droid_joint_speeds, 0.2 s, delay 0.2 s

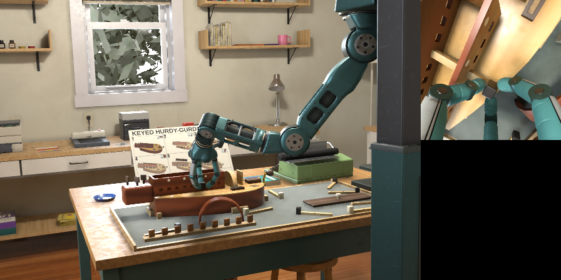R joints -55 30 79 -47 -83 -121, 478 352 118, 20 -6 -98, -96 16 -21, 21, tips 0 -18 153, 17 10 152, -16 9 152. Torso joints 683. Base. Camera -971 1074 503, 88 -46 -14, -47 -88 -3

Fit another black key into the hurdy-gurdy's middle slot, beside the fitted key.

[-0.26, -0.16, 0.27, -0.24, -0.17, 0.09, 0.84, 0.000, 0.000, 0.000, 0.000, 0.000, 0.000, 0.000, 0.000, 0.000, 0.000, 0.000, 0.000, 0.00]
